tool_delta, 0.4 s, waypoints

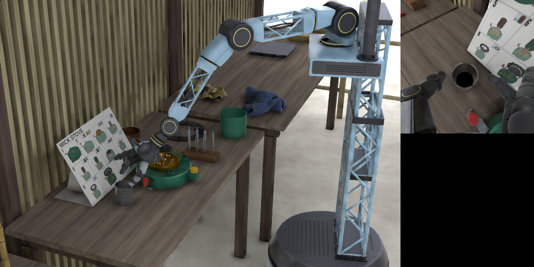R -307 1304 2300, -64 72 -24, -36 -1 93, 93, tips 0 -60 176, 30 124 158, 0 57 178, -30 125 156. Base. Camera 1420, 0 43 90, 100 0 0

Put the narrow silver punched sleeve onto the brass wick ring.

R487496534500500500499t500500500i500502499m500500500r500500500 B500500500
